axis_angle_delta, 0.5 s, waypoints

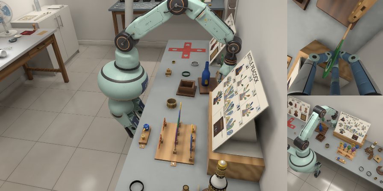R 557 -83 898, -3 0 -100, 99 12 -3, 0, tips 0 -10 146, 5 3 145, -5 3 146. Base. Camera 400 -1211 1650, -23 77 -59, 97 23 -8

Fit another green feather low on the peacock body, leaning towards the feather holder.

position: 0.0 1.3 -0.4; rotation: -0.51 -0.86 0.01 0.8; gripper: 1.9; thumb: 0.0 2.0 -1.2; index: -2.3 -1.4 -1.9; middle: 2.5 -1.5 -2.1
